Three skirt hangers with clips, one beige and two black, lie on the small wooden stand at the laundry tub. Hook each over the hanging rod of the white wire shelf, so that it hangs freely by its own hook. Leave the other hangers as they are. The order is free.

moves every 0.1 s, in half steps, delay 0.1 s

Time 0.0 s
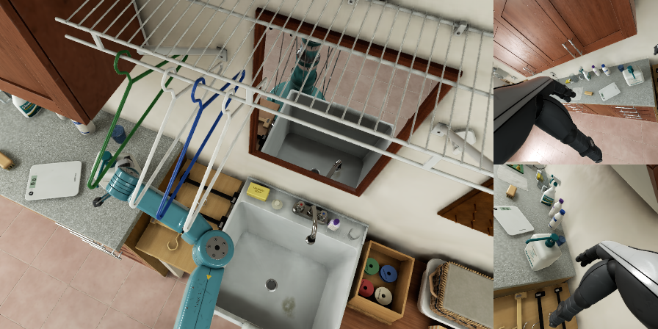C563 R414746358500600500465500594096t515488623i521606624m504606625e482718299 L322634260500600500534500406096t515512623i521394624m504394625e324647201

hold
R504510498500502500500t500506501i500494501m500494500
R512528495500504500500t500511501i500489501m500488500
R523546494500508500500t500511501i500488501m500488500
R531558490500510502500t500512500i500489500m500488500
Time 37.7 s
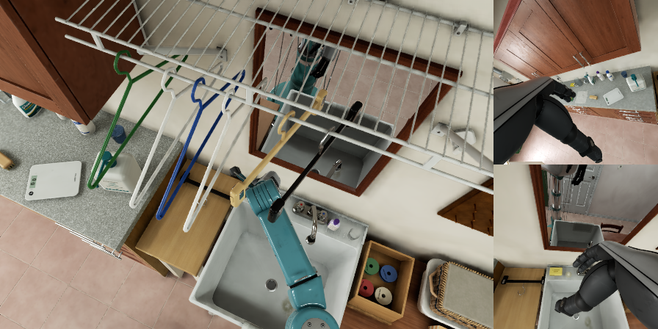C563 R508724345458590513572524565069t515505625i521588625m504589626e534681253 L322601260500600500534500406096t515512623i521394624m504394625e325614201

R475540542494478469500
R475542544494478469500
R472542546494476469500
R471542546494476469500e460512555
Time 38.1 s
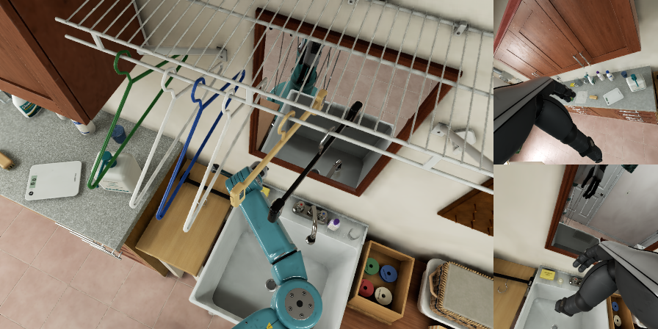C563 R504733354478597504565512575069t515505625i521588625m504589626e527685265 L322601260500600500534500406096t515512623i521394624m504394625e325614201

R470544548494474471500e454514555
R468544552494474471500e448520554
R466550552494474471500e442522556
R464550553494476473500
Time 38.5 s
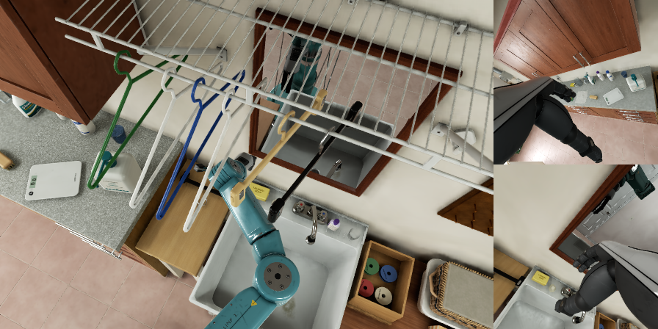C563 R498742364499600497551503586069t515505625i521588625m504589626e517688277 L322601260500600500534500406096t515512623i521394624m504394625e325614201

R462548555497484484500
R464546553499492492500
R469538546
R475530536
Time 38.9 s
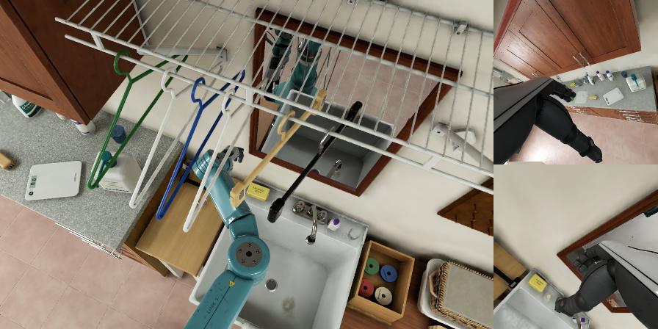C563 R491752375513599494540500591069t515505625i521588625m504589626e503693288 L322601260500600500534500406096t515512623i521394624m504394625e325614201

R484516521
hold
R500500500
hold
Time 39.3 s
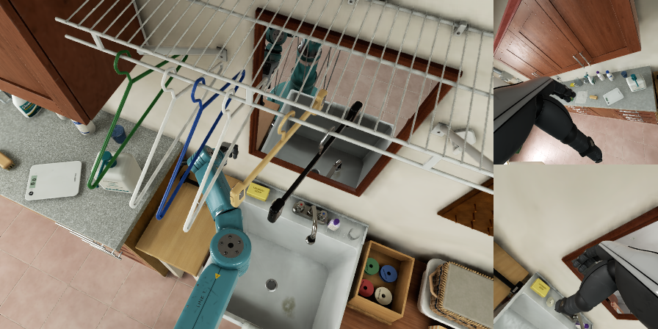C563 R487756380513599494540500592069t515505625i521588625m504589626e495696292 L322601260500600500534500406096t515512623i521394624m504394625e325614201

hold
hold
R500506500e500508500 L500506500e500506500
R502514500e500522498 L500514500e500514500
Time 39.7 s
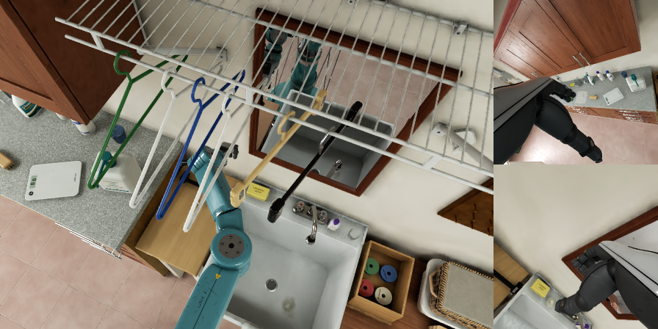C563 R487756380513599494540500592069t515505625i521588625m504589626e495696292 L322601260500600500534500406096t515512623i521394624m504394625e325614201

R502522500e500532498 L500522500e500522500
R500528500e500538498 L500526500e502528500
R500534500e500544498 L500534500e502534502
R500540500e500550498 L500540500e500540500
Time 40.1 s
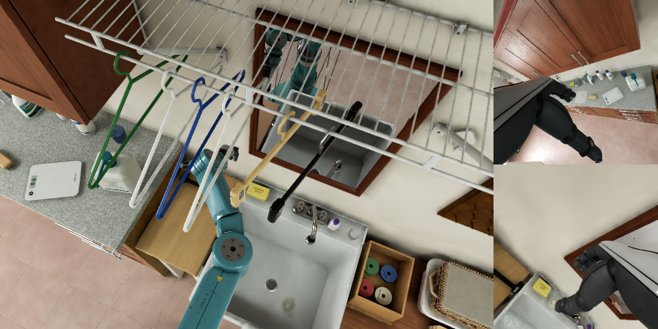C563 R488762380513599494540500592069t515505625i521588625m504589626e495702291 L322606260500600500534500406096t515512623i521394624m504394625e325618201

R500546500e498554500 L500548500e492544497
R498552500e496556500 L500552500e484548493
R500554500e498556500 L498552500e484548493
R500548500e498552500 L498548500e490546497
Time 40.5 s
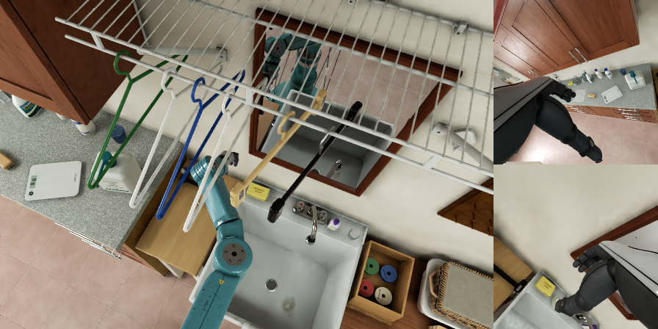C563 R488772380513599494540500592069t515505625i521588625m504589626e495713291 L322616260500600500534500406096t515512623i521394624m504394625e323627200

R500544500e500550500 L500544500e496544500
R500542500e500548500 L502542500e500542502
R500542500e500548500 L502542500e500542500
R500544500e500548500 L500544502e498542500
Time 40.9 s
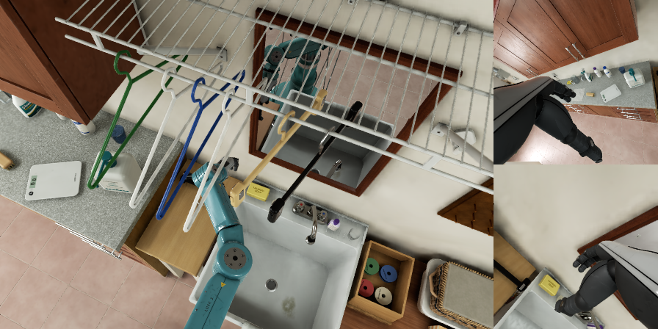C563 R488781380513599494540500592069t515505625i521588625m504589626e495723291 L322625260500600500534500406096t515512623i521394624m504394625e322636200

R500542500e500548500 L498542502e500542502
R500542500e500548500 L500542500e498542502
R500542500e502546500 L500542500e500542500
R500544500e502548502 L500544500e498544500
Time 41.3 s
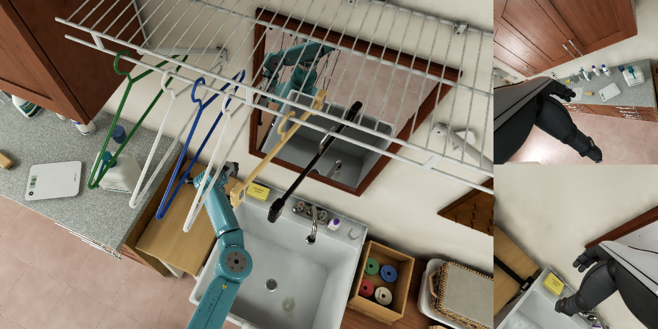C563 R488789380513599494540500592069t515505625i521588625m504589626e495734291 L322633260500600500534500406096t515512623i521394624m504394625e321645200

R500542500e502548502 L500544500e500544502
R500546500e502550500 L500546500e498544502
R500544500e502550500 L500544502e500544502
R500546500e502550500 L500546502e496544500
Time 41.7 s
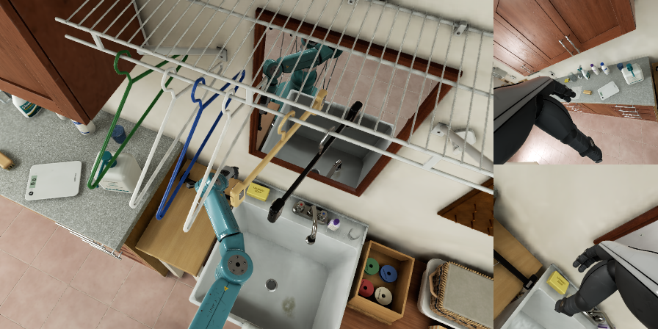C563 R487800380513599494540500592069t515505625i521588625m504589626e495744291 L322644260500600500534500406096t515512623i521394624m504394625e321655200

R500544500e502548502 L500544500e498542502
R500544500e502548502 L498542500e500542502
R500544500e502550502 L500544500e498542502
R500544500e502550502 L500544500e498544502
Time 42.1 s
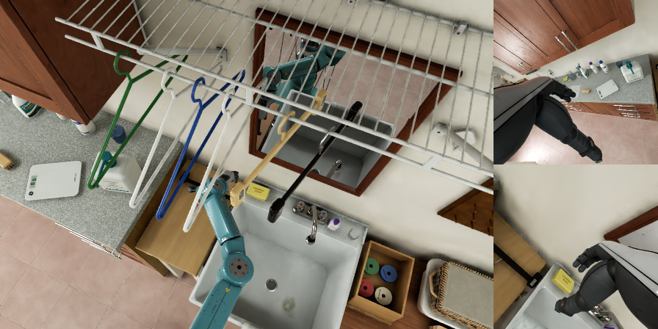C563 R487809380513599494540500592069t515505625i521588625m504589626e496754291 L322653260500600500534500406096t515512623i521394624m504394625e320664200

R500546500e502550502 L500546500e496544502
R500546500e502550502 L500546502e496544502
R500544500e504550502 L500544502e498542502
R500544500e504550502 L500544500e498542502
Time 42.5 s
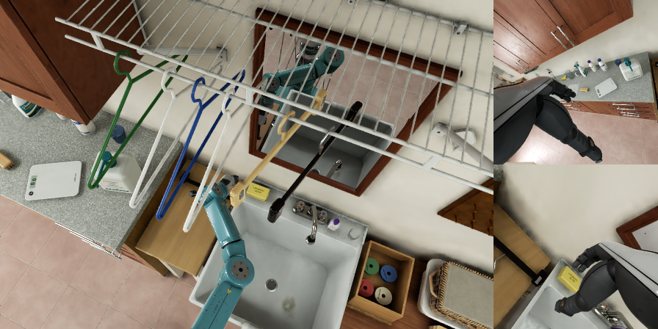C563 R488819380513599494540500592069t515505625i521588625m504589626e497765291 L322662260500600500534500406096t515512623i521394624m504394625e319673200

R500544500e504550502 L500544500e498544502
R500544500e504550502 L498546504498500500500e498544506
R500544500e504548502 L497546508e497544510
R500542500e504548502 L495548512498500498500e497544512
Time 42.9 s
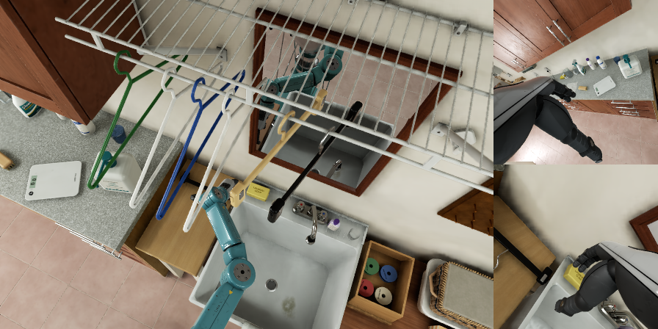C563 R487828380513599494540500592069t515505625i521588625m504589626e498775292 L322672261500600499534499406096t515512623i521394624m504394625e319682201

R500544500e504550502 L495552516496500498500e495546516
R500544500e504550502 L493554519e493546518
R502542500e504548502 L492552521496500500500e495546520
R500542500e504548502 L492552521e493546519
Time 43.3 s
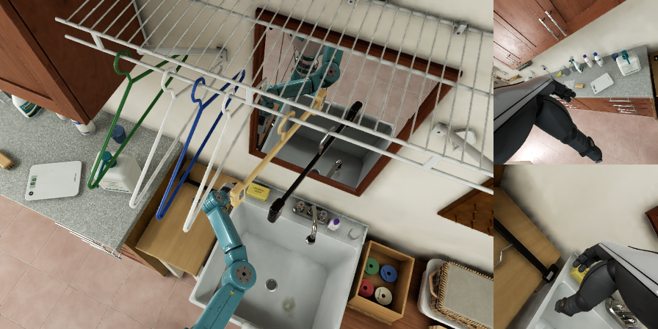C563 R488837380513599494540500592069t515505625i521588625m504589626e499786292 L320683264501600497534497406096t515512623i521394624m504394625e317692204

R500540500e504548502 L492552521496500498500e495546520
R500540500e504548502 L492552521496500498500e495546520
R500538500e504548502 L492550521496500500500e497544520
R500536500e504548502 L493546519496500500500e499542520
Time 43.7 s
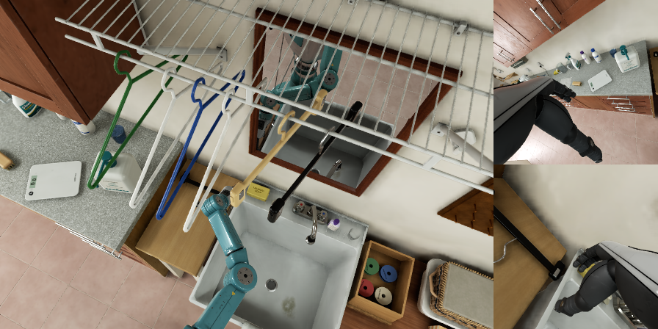C563 R488845380513599494540500592069t515505625i521588625m504589626e500796292 L319693269502600495534494406096t515512623i521394624m504394625e316701208

R500530500e506544502 L493540516e504540522
R500522500e504536502 L495530512e505532518
R500514500e502526502 L497520508498500500500e503520512
Re498514500 L500510504e500508504
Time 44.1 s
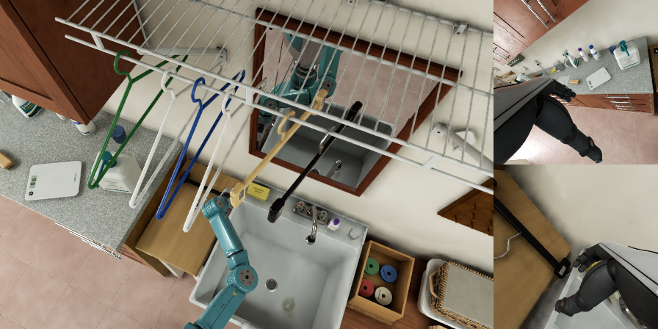C563 R487851380513599494540500592069t515505625i521588625m504589626e501805293 L317701272503600493534492406096t515512623i521394624m504394625e316709212

R500502498
hold
hold
hold
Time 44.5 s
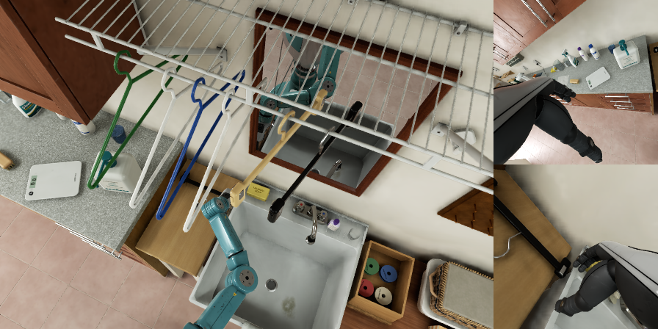C563 R487851380513599494540500592069t515505625i521588625m504589626e501807293 L318702272503600492534492406096t515512623i521394624m504394625e317710213

hold
R501502514
R502506532498500498500
R505512544498500496500
R506520549498500494500
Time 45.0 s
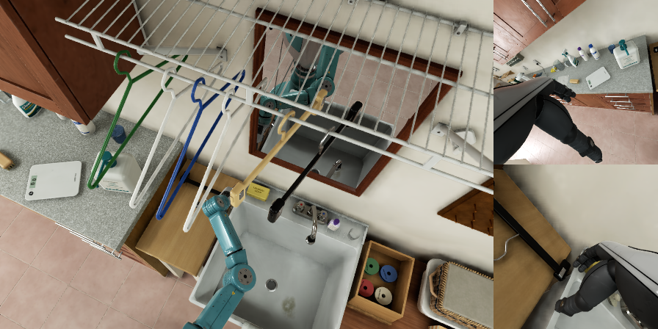C563 R488851383514599494540500592069t515505625i521588625m504589626e498807295 L318702272503600492534492406096t515512623i521394624m504394625e317710213

R511532547
R511542541498500496500
R512546527
R511544515
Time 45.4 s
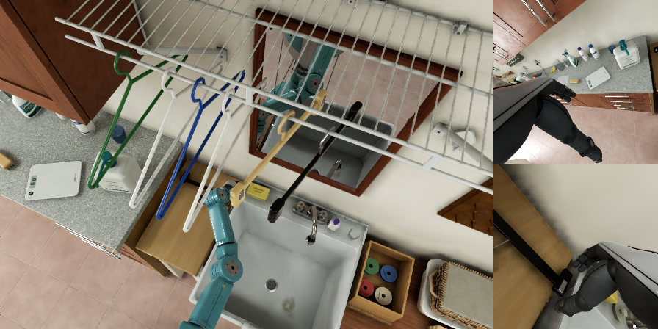C563 R490858392517598492540501591069t515505625i521588625m504589626e486806302 L317702272503600492534492406096t515512623i521394624m504394625e316710213

R510538505
R508528501
R504516500
hold
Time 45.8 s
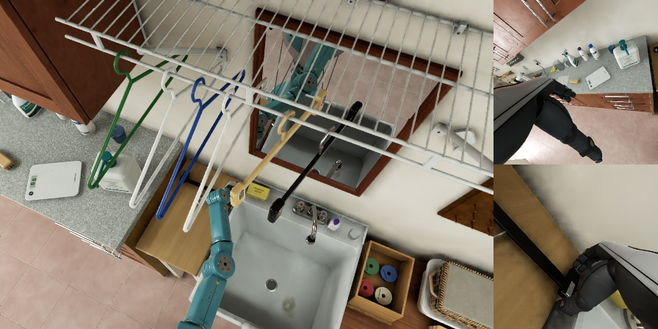C563 R492865394517598492540500591069t515505625i521588625m504589626e481806304 L317702272503600492534492406096t515512623i521394624m504394625e316710213

hold
Rt500502500i500497500m500497500
Rt500504500i500495500m500495500
hold
Rt500504500i500495500m500495499
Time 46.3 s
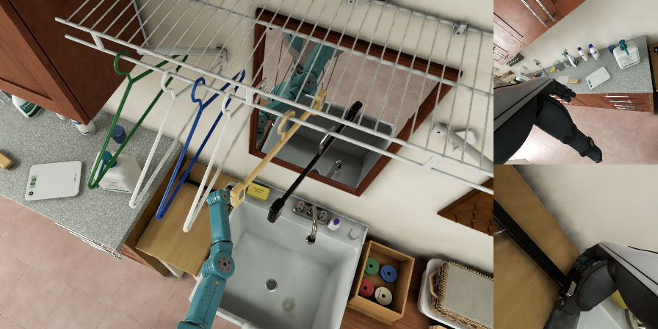C563 R492866394517598492540500592064t515507625i521586625m504586626e481806304 L317702272503600492534492406096t515512623i521394624m504394625e316710213

Rt500504500i500495500m500495499
Ri500495500m500495500
Rt500499500i500495500m500500501
Ri500495500m500501500
Ri500495500
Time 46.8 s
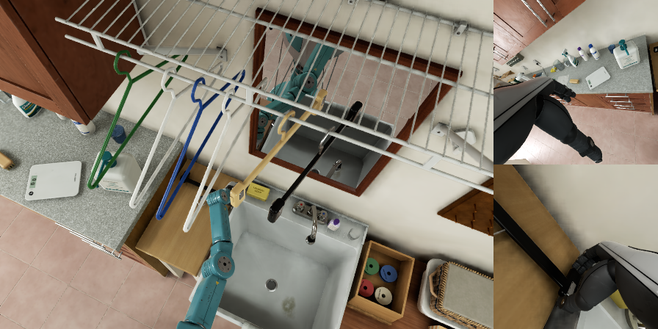C563 R492866394517598492540500591058t515509625i521582625m504582626e481806304 L317702272503600492534492406096t515512623i521394624m504394625e316710213

Rt500507500i500496500m500497499
Rt501522498i500488499m500492499
Rt502535493i500480496m500487497
Rt503537491i500476495m500487497
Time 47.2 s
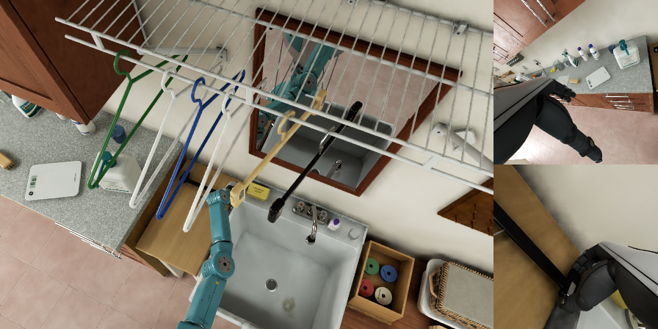C563 R492866394517598492540500591057t515509625i521581625m504582625e481806304 L317702272503600492534492406096t515512623i521394624m504394625e316710213

Rt503537491i499474495m500484497
hold
hold
hold
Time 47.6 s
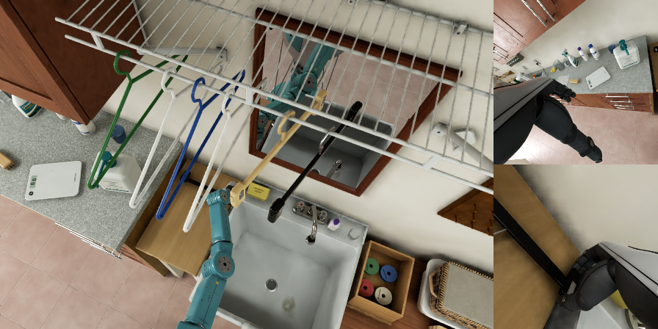C563 R492866394517598492540500591053t516512625i521580625m504581625e481806304 L317702272503600492534492406096t515512623i521394624m504394625e316710213

hold
R498488502
R494470502
R492446503504500506500
R496432502505502512500t501538490
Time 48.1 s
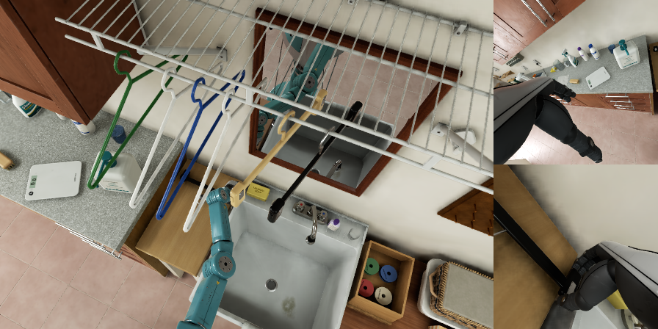C563 R491862395517598492540500592053t516511625i520580625m503580625e481806304 L317702272503600492534492406096t515512623i521394624m504394625e316710213

R517424493501506516500
R534422480495512516500
R539418459489520517500
R533416440485526517500
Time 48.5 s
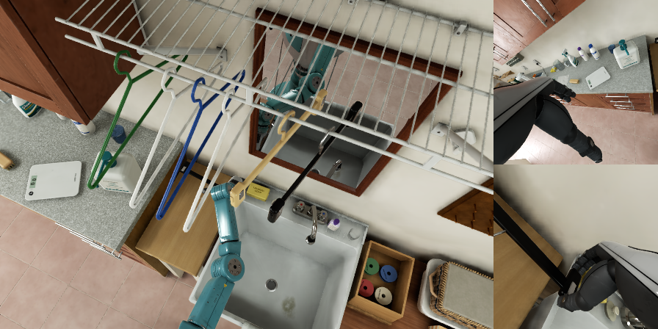C563 R495846392506599491546505589053t515511625i520580625m503580625e489802302 L317702272503600492534492406096t515512623i521394624m504394625e316710213

R525420430483530517500
R517424427483532517500
R513430429485534519500e539474483
R511434429487534519500
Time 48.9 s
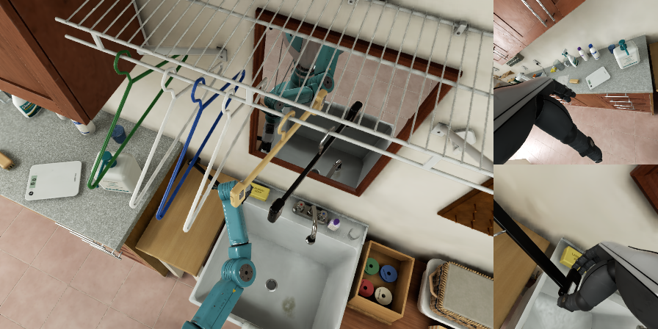C563 R499829377490598481562521576053t515511625i520580625m503580625e498797298 L317702272503600492534492406096t515512623i521394624m504394625e316710213

R511438429489534519500
R509440430491534519500
R511442431493534519500e538478473
R511444433495534520500e551462460
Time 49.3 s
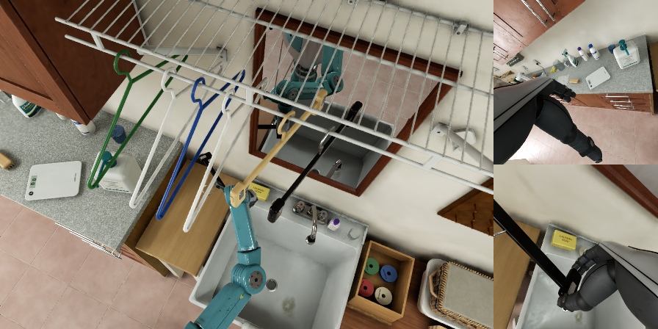C563 R501816362472594479574535557053t515511625i520580625m503580625e507793294 L317702272503600492534492406096t515512623i521394624m504394625e317710213

R511448433496534522500e560450446
R513450433498536522500e559448440
R513450435500536524500e553454436
R513452435502534524500
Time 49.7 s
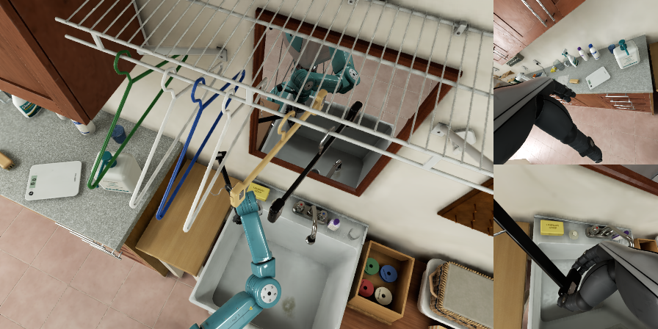C563 R502805349455588487580547538053t515511625i520580625m503580625e518784283 L317702272503600492534492406096t515512623i521394624m504394625e317710213

R515454435504532524500
R517454437506532525500
R515454437506532527500
R515454435506530527500
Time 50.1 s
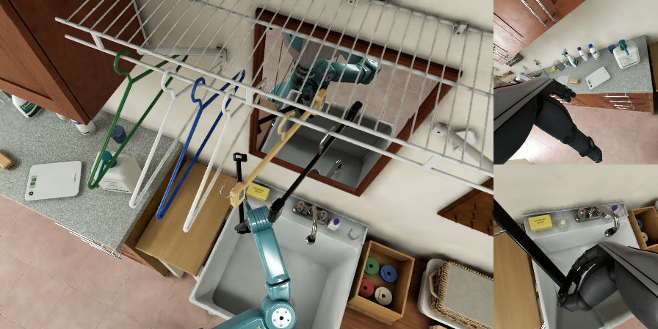C563 R505795336439579502578559521053t515511625i520580625m503580626e528773266 L318702272503600492534492406096t515512623i521394624m504394625e317710213

R517456437508528527500
R521458437510528527500
R521458437510528529500
R521458437512526529500
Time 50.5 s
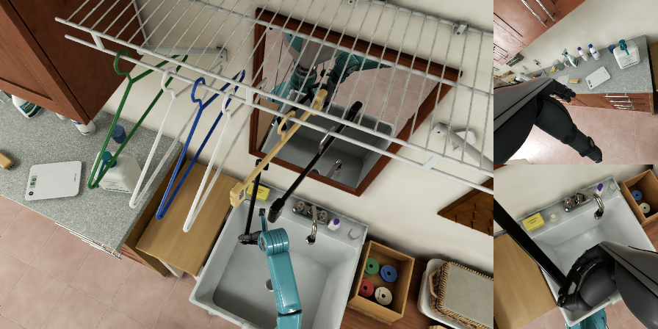C563 R508785323427566521568572510053t515511625i520580625m503580626e532761245 L317702272503600492534492406096t515512623i521394624m504394625e317710213

R523460440512524529500
R523462440512524529500
R525462438512524529500e494526425
R525460438512522529500e493536433
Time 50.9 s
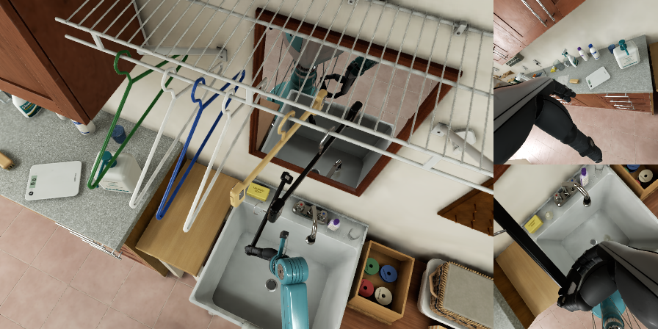C563 R512776311421546540553585506053t515511625i520580625m503580626e532761225 L317702272503600492534492406096t515512623i521394624m504394625e317710213

R529460438512520531500t501537490m501485496
R531462436512518531500
R533460434512518531500e486534449
R533460436512518531500e489548461
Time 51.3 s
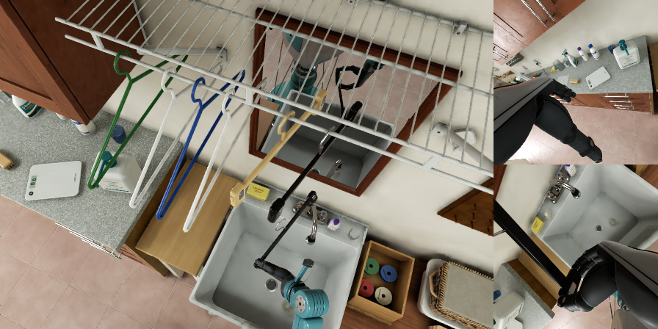C563 R519767298420524555534594507053t515511624i520580625m504580625e529768211 L317702272503600492534492406096t515512623i521394624m504394625e316710213

R533462440512514529500e494550477
R532468446510512525500e497548490
R529472454508510521500e497532492
R525476464507506517500e495516490
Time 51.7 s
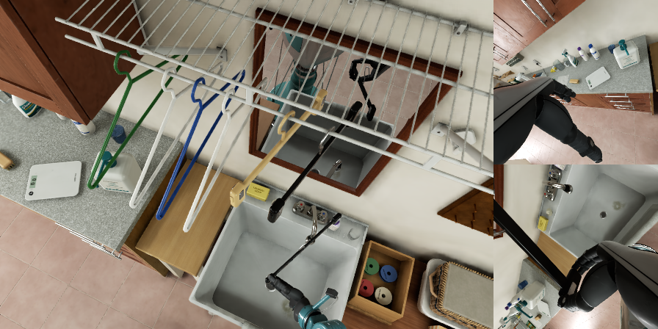C563 R526759287424504565515598512053t514511624i520580625m504580625e528778206 L318702272503600492534492406096t515512623i521394624m504394625e317710213

R514486479503504508500e497502492
Re500504500
hold
R500500502500498500500
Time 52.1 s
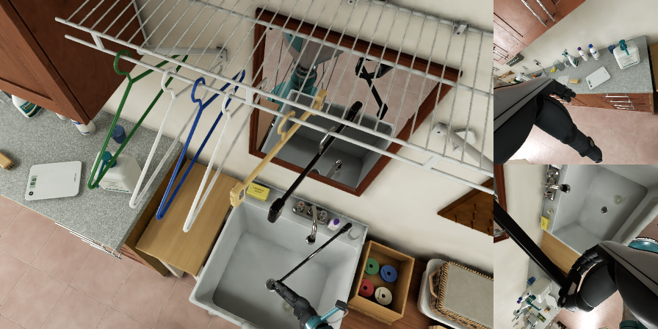C563 R528756283426498567510599514053t514511624i520580625m504580625e527780204 L317702272503600492534492406096t515512623i521394624m504394625e316710213

hold
hold
R500498500 L500498500
R500494500e499488492 L500492498e500494498
R500486498e499478488 L500486498e500486496
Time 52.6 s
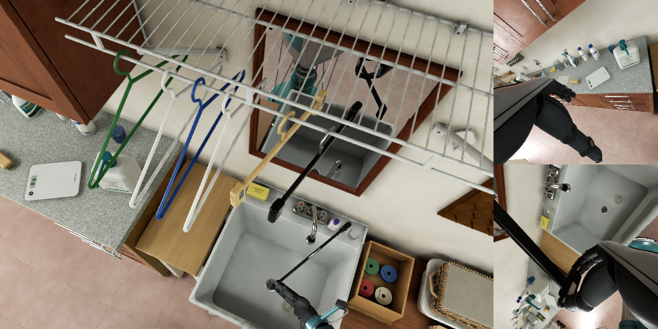C563 R528756283425498566510599514053t514511624i520580625m504580625e527780205 L317702272503600492534492406096t515512623i521394624m504394625e317710213

R500478498e499472488 L500478496e502478496
R500472498e501468488 L500472498e504472496
R500466500e503460488 L502464500e506466498
R500460500e503454488 L502458500502500500500e506460498
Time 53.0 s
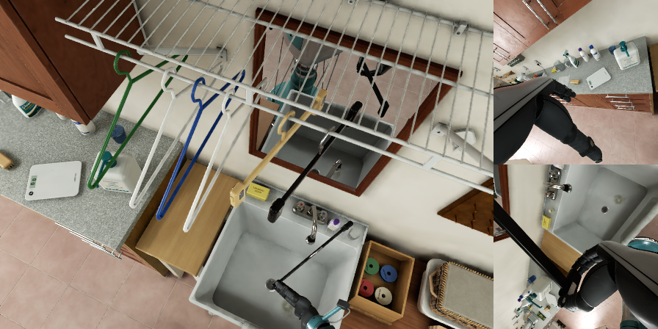C563 R528751282425498566510599514053t514511624i520580625m504580625e527774203 L318697271503600492534492406096t515512623i521394624m504394625e318706212

R500454500502500500500e505450490 L500452498e514456501
R500446500e505448492 L498446500e527454510
R500446500e507446492 L500446500e531454512
R502454500e505452492 L502454500e519456507
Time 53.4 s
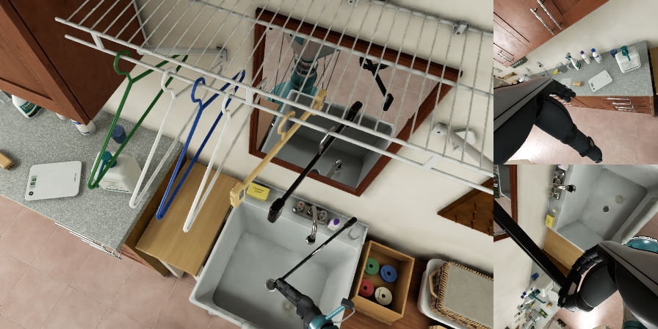C563 R528742282425497566510598515053t514511624i520580625m504580625e528763201 L318687271503600493534493406096t515512623i521394624m504394625e321697213

R500460500e505456492 L500460500e512460503
R498462500e505460492 L498462500e506460498
R500460500e505458492 L500460500e508460501
R502458500e504456494 L500458500e516458503
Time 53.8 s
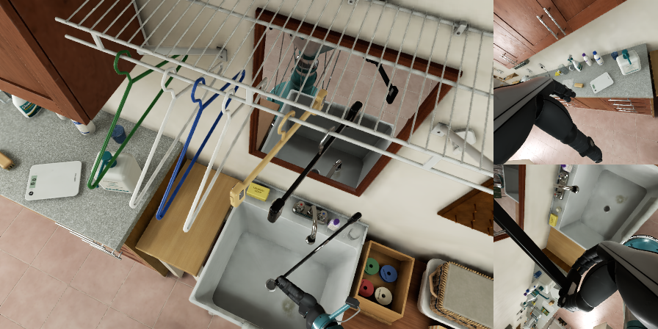C563 R528732282425497566510598515053t514511624i520580625m504580625e529754199 L318678271503600493534492406096t515512623i521394624m504394625e325688214

R500458500e504456494 L500458500e516460505
R500460500e504458494 L500462502e508460503
R500462500e504458494 L500462502e506460500
R500458500e504456494 L500458500e521458508
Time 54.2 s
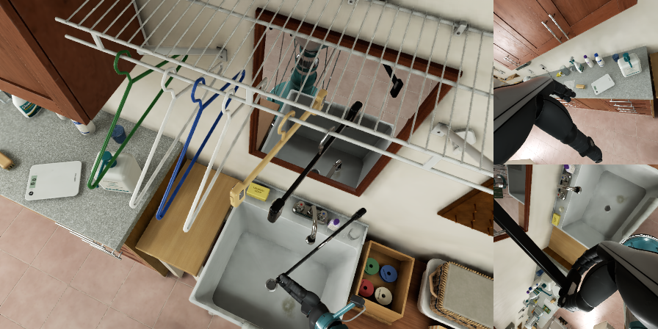C563 R528724282425497566510598515053t514511624i520580625m504580625e530744198 L318669271503600493534492406096t515512623i521394624m504394625e327680215

R500460500e504458494 L500460500e512460505
R500458500e504456496 L500458500e519460507
R498458500e504456496 L498458500e519458507
R498458500e502456496 L500458502500500500500e516458505
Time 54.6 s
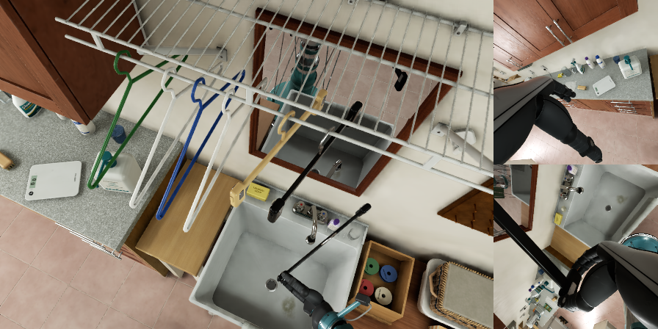C563 R528715282425497566510598515053t514511624i520580625m504580625e531735197 L318661271503600493534492406096t515512623i521394624m504394625e330671216

R500460502t503538491i500475494e502456496 L500460502e502458500
R500456502e502452496 L500456502e510458505
R500454500e502450496 L500452500e516456505
R500452500e502450496 L500450500e516456505
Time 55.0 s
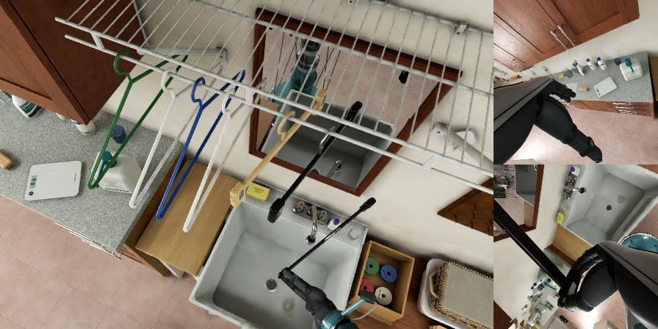C563 R528707283425497566510598515053t514511624i520579625m504580625e532726196 L318653271503600493534492406096t515512623i521394624m504394625e333663217

R500452500e502450496 L500452502e510456503
R500452500e502448496 L500452502e508456501
R500454502e502450496 L498452502e504456498
R500456500e502450496 L498452502e502456498
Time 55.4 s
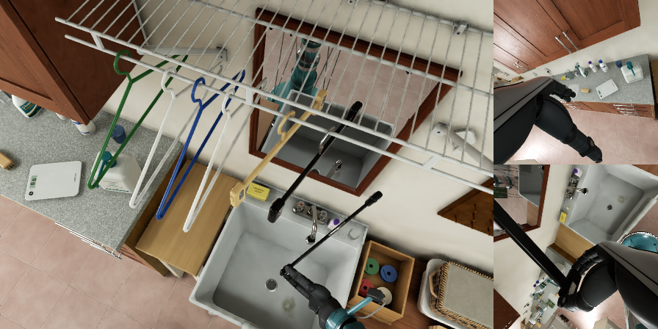C563 R528696283425497566510598515053t515511624i520579625m504580625e532715195 L318642271503600494534493406096t515512623i521394624m504394625e335653218

R500454500e502450498 L500450502e500454498
R500454500e500450498 L500452502e500454498
R500454500e500450498 L500452502e500456498
R500454500e500450496 L498452502e500456498
